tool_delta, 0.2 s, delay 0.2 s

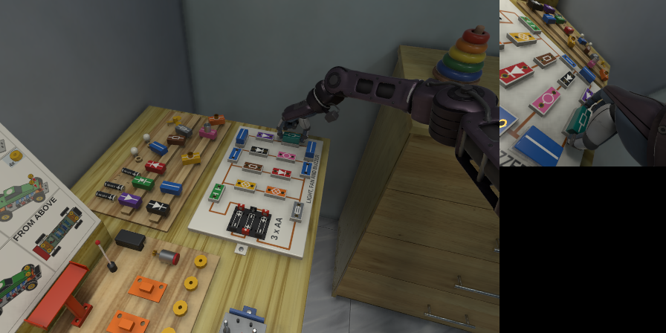R 124 530 662, 1 100 0, -96 1 27, 30, tips 12 10 104, 12 68 105, 5 38 53, -9 35 47, -18 35 43. Base. Camera 568, 1 70 72, 100 -2 0

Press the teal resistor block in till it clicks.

R500500500500500500504t500497500i500502500m500499507r500498504l500499504 B500500500
